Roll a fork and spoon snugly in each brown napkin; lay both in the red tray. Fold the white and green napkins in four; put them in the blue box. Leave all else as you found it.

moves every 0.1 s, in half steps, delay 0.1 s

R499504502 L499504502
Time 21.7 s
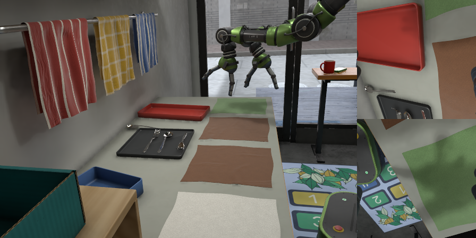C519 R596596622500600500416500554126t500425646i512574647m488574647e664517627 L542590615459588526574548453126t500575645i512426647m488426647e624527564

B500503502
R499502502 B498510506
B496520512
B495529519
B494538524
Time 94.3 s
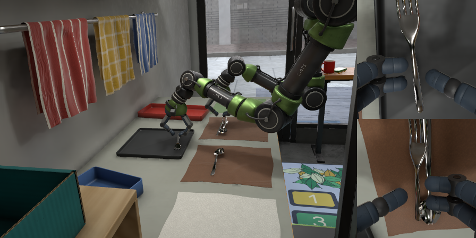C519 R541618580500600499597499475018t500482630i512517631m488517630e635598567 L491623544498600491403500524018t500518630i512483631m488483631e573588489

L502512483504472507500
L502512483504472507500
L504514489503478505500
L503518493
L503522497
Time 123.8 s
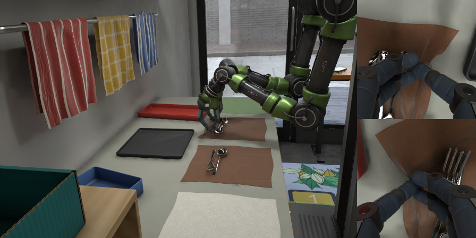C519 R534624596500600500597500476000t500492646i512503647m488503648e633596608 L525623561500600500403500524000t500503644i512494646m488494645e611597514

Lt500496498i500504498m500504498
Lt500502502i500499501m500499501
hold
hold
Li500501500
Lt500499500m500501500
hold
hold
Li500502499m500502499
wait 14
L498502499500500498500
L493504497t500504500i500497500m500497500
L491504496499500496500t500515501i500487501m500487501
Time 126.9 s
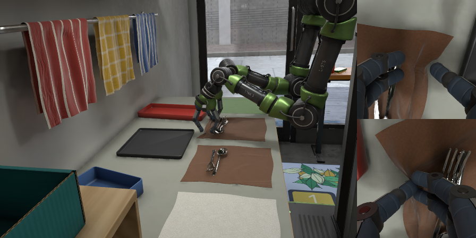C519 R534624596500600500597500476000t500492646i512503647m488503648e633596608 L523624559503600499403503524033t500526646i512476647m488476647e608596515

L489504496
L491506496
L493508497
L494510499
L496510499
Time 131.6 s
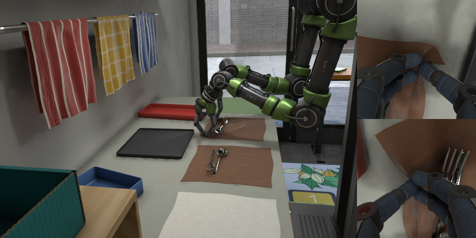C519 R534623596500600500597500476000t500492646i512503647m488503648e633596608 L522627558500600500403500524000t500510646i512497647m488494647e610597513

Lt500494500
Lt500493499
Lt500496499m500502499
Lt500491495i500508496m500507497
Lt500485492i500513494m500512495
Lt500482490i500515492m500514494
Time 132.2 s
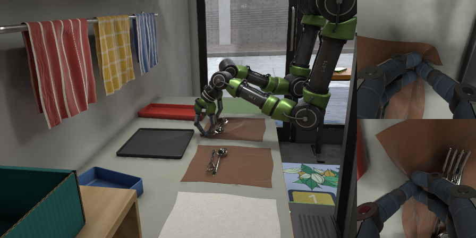C519 R534624596500600500597500476000t500492646i512503647m488503648e633596608 L522627558499600500403499524000t500507646i512497647m488495646e610597513

Li500515493
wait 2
L502500501m500510495
L505494503
L505488503
L505484503
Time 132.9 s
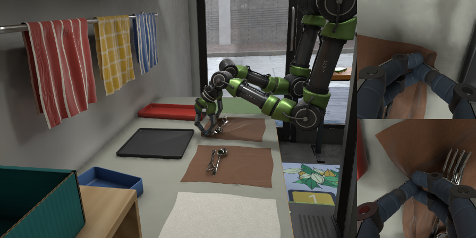C519 R534624596500600500597500476000t500492646i512503647m488503648e633596608 L522627558500600500403500524000t500504644i512500646m488498645e610597513

L505480503
L505482503
L505488503
hold
hold
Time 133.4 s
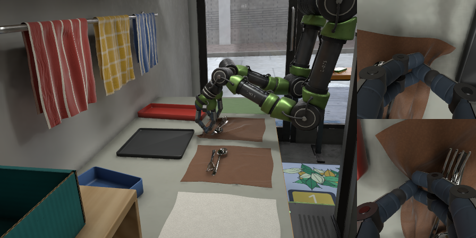C519 R534623596500600500597500476000t500492646i512503647m488503648e633596608 L523623558500600500403500524000t500504644i512500646m488498645e610596514

hold
hold
Lt500494497i500502497m500503499
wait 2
Lt500494498i500504498m500503499
Lt500499500i500501500m500499500
Li500501500
Lt500499500i500500499
Lt500499499i500500499
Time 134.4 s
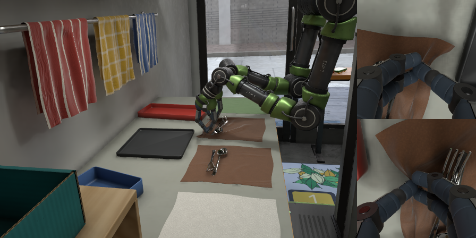C519 R534624596500600500597500476000t500492646i512503647m488503648e633596608 L523623558500600500403500524000t500504645i512496646m488496646e610596514

hold
Li500501500m500501500
Lt500498499i500502500
hold
hold
hold
hold
hold
Lm500502499
hold
hold
Lm500501500
hold
hold
hold
hold
Li500502499
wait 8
L499500502
L496500501t500503500i500497500m500497500
L492500502t500511501i500489501m500490501
L492502502t500516501i500485500m500485500
L492502502i500486501m500486501
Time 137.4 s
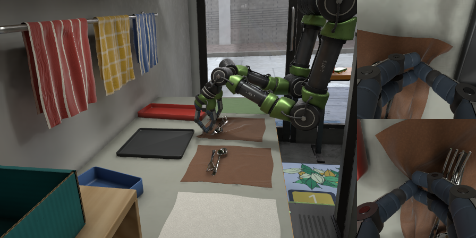C519 R534624596500600500597500476000t500492646i512503647m488503648e633596608 L522623558500600500403500524000t500507645i512494646m488494646e609596514

L492502502i500491500m500491500
L495504503
L495510503
L497514503
L497514503
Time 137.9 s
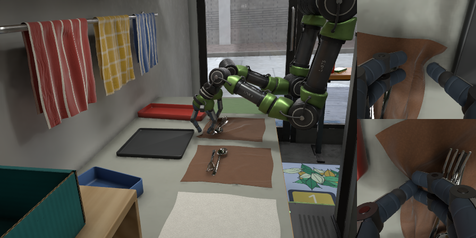C519 R534624596500600500597500476000t500492646i512503647m488503648e633596608 L520624558500600500403500524023t500521646i512481647m488481647e608596514

L499514502
L499514502t500502500i500498500m500498500
L502510501
L504506501t500504500i500496500m500496500
L506502501500500498500
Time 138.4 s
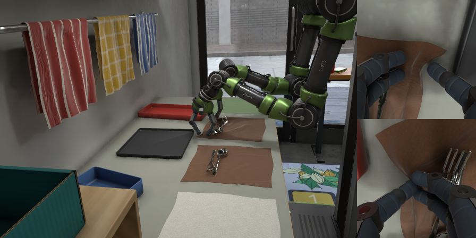C519 R534624596500600500597500476000t500492646i512503647m488503648e633596608 L519627558500600500403500524026t500522646i512479647m488479647e608596514

L508502500t500504500i500496500m500496500
L508502500t500503500i500497500m500497500
L508502500500500498500t500504500i500496500m500496500
L508500500
L508500498500500498500t500503500i500496500m500496500
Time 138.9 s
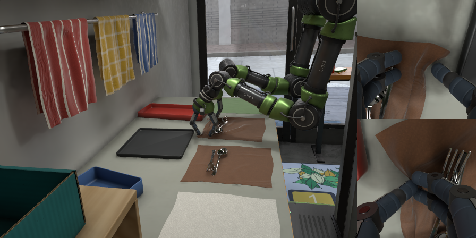C519 R534624596500600500597500476000t500492646i512503647m488503648e633596608 L520627558501600500403501524035t500527646i512474647m488475647e609596514

L508502498t500503500
L508502498498500499500t500503500i500497500m500496500
L508502500t500504500i500497500m500496500
L508500500500500498500
L506500501500500498500
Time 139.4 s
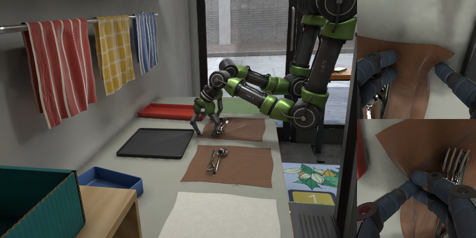C519 R534624596500600500597500476000t500493646i512503647m488503648e633596608 L522627557502600499403502524044t500531646i512470647m488470647e609596514

L504502501
L502504500
L502506500
L502508500
L502510500
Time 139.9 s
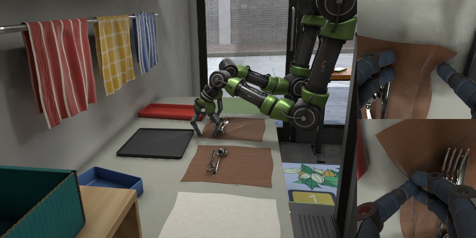C519 R534624596500600500597500476000t500493646i512503647m488503648e633596608 L522627557503600499403503524048t500533646i512469647m488468646e609596514

hold
L502508500
Lm500499501
hold
hold
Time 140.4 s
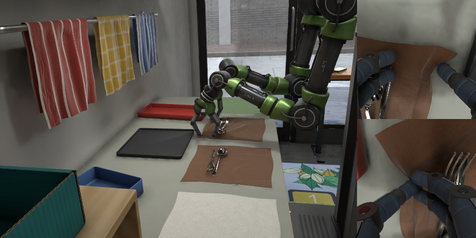C519 R534624596500600500597500476000t500493646i512503647m488503648e633596608 L522627557503600499403503524047t500533646i512469647m488469646e609596514

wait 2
Lm500498502
Lt500497500i500503500m500501502
Lt500495500i500505500m500504501
L504508499t500495500i500505500m500505500
Lt500495500i500506500m500505500
L504508501t500494500i500506500m500505500
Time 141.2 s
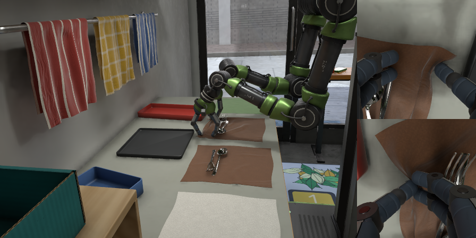C519 R534624596500600500597500476000t500493646i512503647m488503648e633596608 L522627557503600499403504524041t500529646i512472647m488471646e609596514

L506506501500500502500i500506500m500505500
L508506500t500495500i500506500m500505500
Lt500494500i500506500m500505500
L508506500498500500500t500494500i500506500m500505500
Lt500494500i500506500m500505500
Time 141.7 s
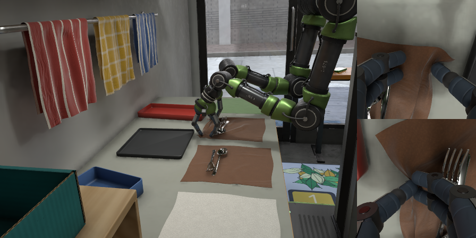C519 R534624596500600500597500476000t500493646i512503647m488503648e633596608 L522627557502600500403502524029t500526646i512480647m488478646e610597513

L508506500t500493499i500506500m500505500
L508508500500500500500t500493499i500506500m500505500
Lt500493499i500506500m500505500
L506506501t500494500i500506500m500505500
L504506501500500500500t500495500i500506500m500505500
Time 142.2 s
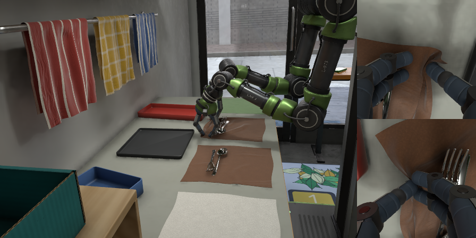C519 R534624596500600500597500476000t500493646i512503647m488503648e633596608 L523627556501600500403501524015t500519646i512488647m488485647e611597512

L504506501t500495500i500506500m500505500
L504506501500500502500t500495500i500502500m500505500
Lt500495500m500505500
Lt500495500m500505500
Lt500495500m500505500
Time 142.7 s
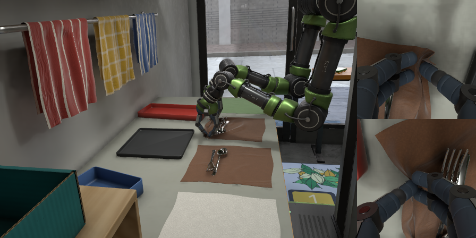C519 R534624596500600500597500476000t500493646i512503647m488503648e633596608 L524627556501600500403501524003t500512646i512492647m488491647e612597512

Lt500494500m500506500
Lt500494500m500506500
Lt500493499m500506499
L504508501t500495498i500503499m500503499
Lt500490495i500508497m500507496
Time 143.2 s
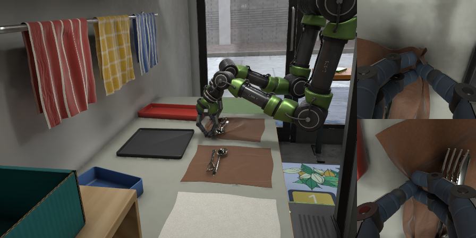C519 R534624596500600500597500476000t500493646i512503647m488503648e633596608 L524627556500600500403500524000t500508647i512492647m488496648e612597512

Lt500486493i500512496m500511495
Lt500484492i500512495m500513494
hold
hold
R505496503 L506498501
R507492503 L508488500
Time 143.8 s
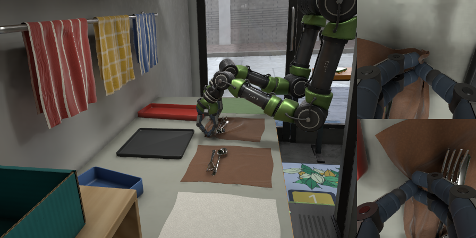C519 R534624596500600500597500476000t500493646i512503647m488503648e633596608 L524627556500600500403500524000t500507646i512495646m488496647e612597512

R508488500 L510480500
R510486500 L511474502
R516484498 L516474500
R520484499 L522472499
R524482498 L526474496
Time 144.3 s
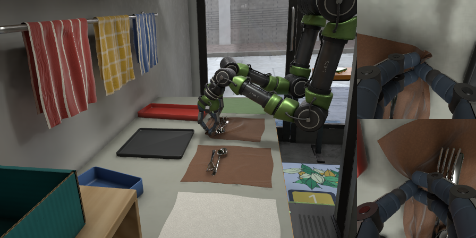C519 R535621595500600500597500476000t500493646i512503647m488503648e633596608 L525623556500600500403500524000t500506646i512495646m488496647e612597512

R526482496 L528474496
R532484495 L532480495
R535488494 L537484493
R541490492 L541488492
R539492493 L541488492
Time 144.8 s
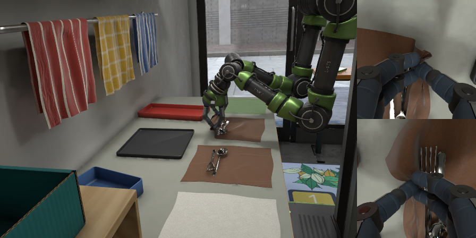C519 R540617594500600500597500476000t500493646i512503647m488503648e636597608 L530619555500600500403500524000t500506646i512495646m488496647e615597510

R530494495 L530492495
hold
hold
hold
hold
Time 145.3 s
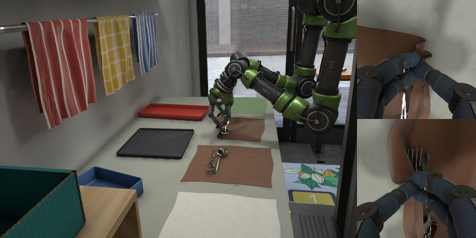C519 R546616593500600500597500476000t500493646i512503647m488503648e640597609 L536617553500600500403500524000t500506646i512495646m488496647e619598508

hold
hold
hold
hold
hold
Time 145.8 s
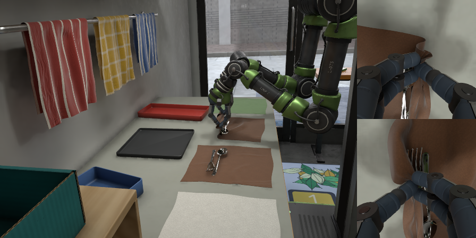C519 R546616593500600500597500476000t500493646i512503647m488503648e640597609 L536617553500600500403500524000t500506646i512495646m488496647e619598508

hold
hold
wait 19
R514504499 L516504498
R528506496 L528506496
R538508495 L537506493
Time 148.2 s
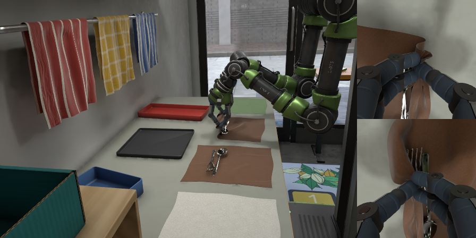C519 R546616593500600500597500476000t500493646i512503647m488503648e640597609 L537617553500600500403500524000t500506646i512495646m488496647e619598508

R542508494 L542508494
R540512495 L540510495
R534516494 L535516494
R532520495 L532518495
R530520495 L530518495
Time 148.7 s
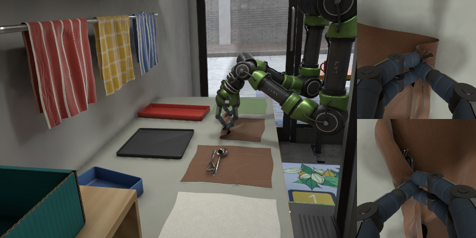C519 R554618591500600500597500476000t500493646i512503647m488503648e648598610 L544619551500600500403500524000t500506646i512495646m488496647e626598504

R526520498 L526520496
R520522499 L520520497
R516524500 L516520498
R512522499 L515518501
R510516500 L511514502
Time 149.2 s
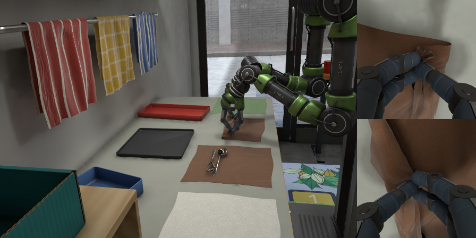C519 R558622590500600500597500476000t500493646i512503647m488503648e653598612 L549622550500600500403500524000t500506646i512495646m488496647e630598500

hold
L504504501
hold
hold
hold
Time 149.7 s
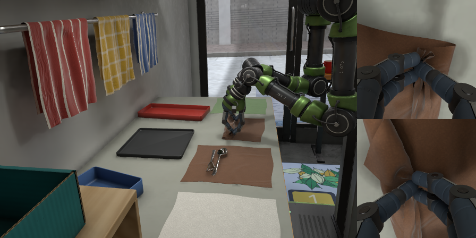C519 R560623589500600500597500476000t500493646i512503647m488503648e655598612 L550624550500600500403500524000t500506646i512495646m488496647e631598499

hold
hold
hold
hold
hold
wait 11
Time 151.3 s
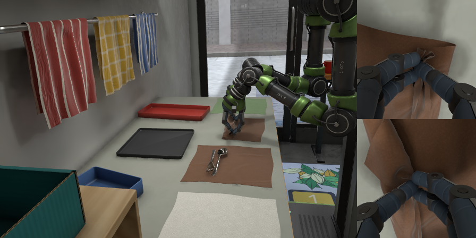C519 R559623589500600500597500476000t500493646i512503647m488503648e655598612 L550624550500600500403500524000t500506646i512495646m488496647e631598499

hold
hold
hold
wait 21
R501506504 L500504502
R501508504 L500508502
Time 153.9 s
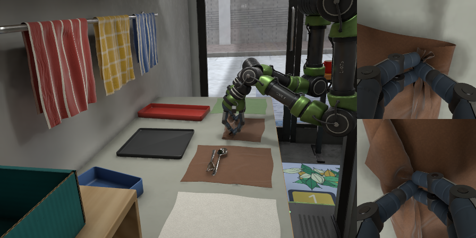C519 R559623589500600500597500476000t500493646i512503647m488503648e655598612 L550624550500600500403500524000t500506646i512495646m488496647e631598499

R501510504 L500510502
R500510502 L501512504i500509496m500512495
R502508501t500513493i500491495m500490494 L503508503t500490495i500506497m500507496
R506506501t500506497i500497498m500498497 L507506503t500497498i500501499m500501498
R508502500t500493499i500510499m500510499 L508502500t500508499i500491500m500491499
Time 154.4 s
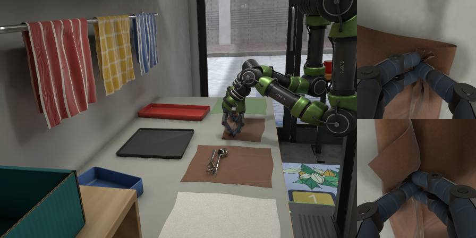C519 R559625589500600500597500476000t500493646i512504647m488503648e655598612 L550625550500600500403500524000t500506646i512495646m488496647e632598499

R511500502t500499499i500504499m500505499 L510500500t500503499i500497500m500496499
R511500502t500489500i500513500m500513500 L510500500t500512500i500488500m500488500
R511502502t500496500i500505500m500505500 L511500502t500505501i500496501m500495501
R510502500t500490500i500511500m500511500 L511502502t500510500i500490500m500490500
R510500500t500497500i500503500m500504500 L510498500t500504500i500496500m500496500
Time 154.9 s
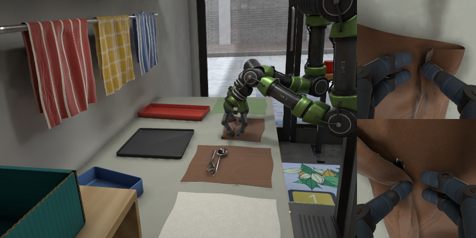C519 R561625589500600500597500476012t500485645i512514646m488514646e656598613 L551625549500600500403500524012t500515646i512486647m488486646e633598498

R511488502t500493500i500507500m500507500 L510488500t500507500i500493500m500493500
R511476504 L512476497t500503500i500496500m500496500
R514466505t500495500i500505500m500505500 L512466497t500505500i500495500m500495500
R516464507t500496500i500504500m500504500 L514464497i500496500m500496500
R532474513t500496500i500505500m500505500 L523472493t500505500i500495500m500495500
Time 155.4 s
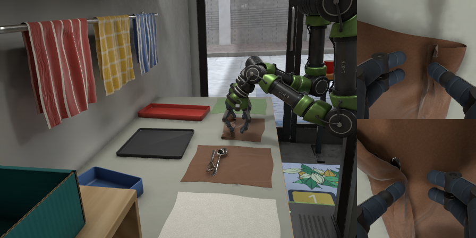C519 R563621589500600500597500476027t500477645i512521646m488521646e657598613 L553621549500600500403500524026t500523645i512479646m488479646e633598497

R548486521t500496500m500504500 L536484487i500496500
R562496526t500496500i500505500m500505500 L545494483t500505500i500495500m500495500
R569500529t500496500i500504500m500504500 L550498484i500496500
R571502530t500496500i500504500m500504500 L550498484t500504500i500496500m500495500
R567502529t500497500i500503500m500503500 L546498485t500503500i500497500m500497500
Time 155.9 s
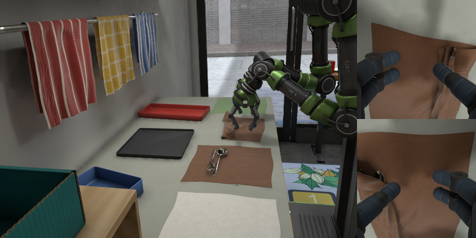C519 R574618593500600500597500476039t500472645i512527646m488527647e665597616 L561618545500600500403500524039t500529645i512473647m488473646e637597493

R548502521 L532500488
L519500495
hold
hold
hold
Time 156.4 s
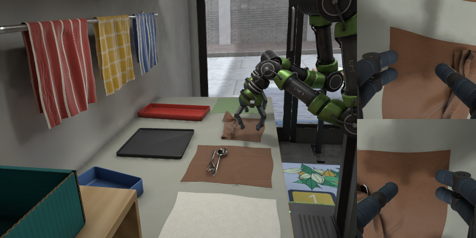C519 R581618596500600500597500476044t500469645i512530646m488530647e675595619 L566617543500600500403500524043t500531645i512470647m488470647e642595489

hold
hold
R501504504
R501506506
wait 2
R501502504
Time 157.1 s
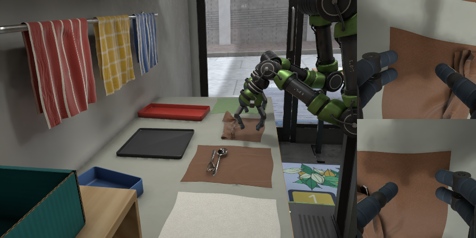C519 R581618596500600500597500476044t500469645i512530646m488530647e675595619 L566617543500600500403500524044t500531645i512470647m488470647e642595489

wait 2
R511516504 L507516496500500502500
R523530503500498502500 L514530489
R531540503 L519542483501500504500
R533542500501500504500 L519542483
R525534502 L514536489
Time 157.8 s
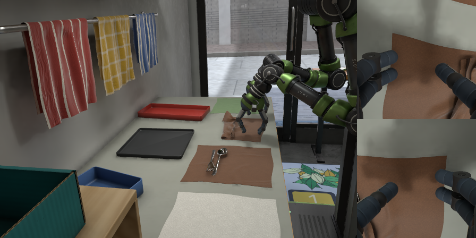C519 R584622596499600500597501476044t500469645i512530646m488530647e680593621 L567622541499600500403499524044t500531645i512470647m488470647e645594486

R513528503 L509526496
R505520503 L504520501
R501518504 L503518503
R501516504 L501516504
R501516504 L503516503
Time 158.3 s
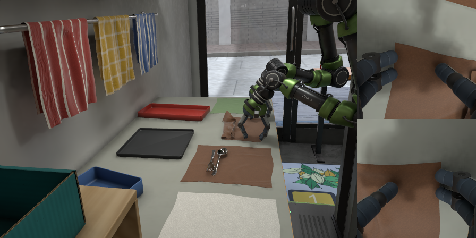C519 R587627596498600501597502476044t500469645i512530646m488530647e684591624 L568627540498600501403498524044t500531645i512470647m488470647e649592482

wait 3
Ri500501501
Li500498501m500499501
Rm500501501
Lm500498501
Ri500502501
R497508505t500505500i500496501m500496500 L499508502t500495500i500504501m500504501
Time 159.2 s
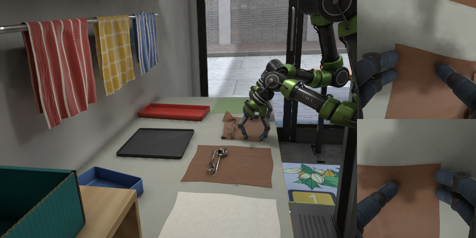C519 R587628596499600501597501476043t500469645i512529646m488530646e684591623 L569628540499600501403498524043t500531645i512471646m488471646e649592482

R495508505m500495500 L497508503
R493508506t500505500 L495508503t500495500
R491510506t500505500i500499500m500495500 L493508506t500495500i500505500m500506500
R491510506t500505500i500499500m500495500 L491508506t500495500i500506499
R491510506t500505500 L489510507t500495500
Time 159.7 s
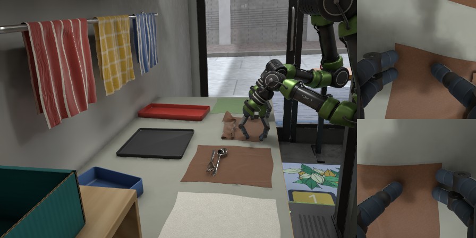C519 R586627596499600501597501476035t500476645i512531647m488525647e683592623 L568627540499600501403499524036t500525645i512471647m488472647e649593483

R491510506498498500500t500505500i500499500m500495500 L489508505498500500500t500495500m500506499
R489510507t500505500m500495500 L491508504t500495500i500505500
R489510507500500500500t500505500m500499500 L491508504t500495500i500504500m500506499
R489508507t500505500 L491508504t500495500i500504500m500506500
R491508506500500500500t500505500m500499500 L493508504500500500500t500495500i500505500m500505500
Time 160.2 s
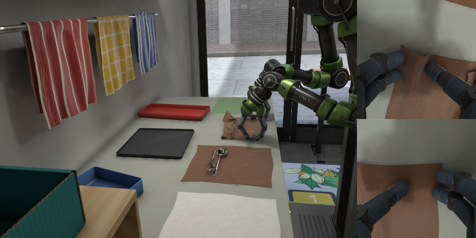C519 R585627596499600500597501476028t500483645i512531647m488526647e683592622 L566628540499600500403499524023t500517645i512479646m488476646e647593484

R491508506t500505500m500499500 L493506504t500496500m500505500
R491508506t500505500m500499500 L493508504t500495500i500504500
R491508506t500505500 L493508504t500495500i500505500
R491508506t500505500m500499500 L493508506t500495500m500506500
R491508506t500505500m500499500 L493506506498500499500t500495500i500505500
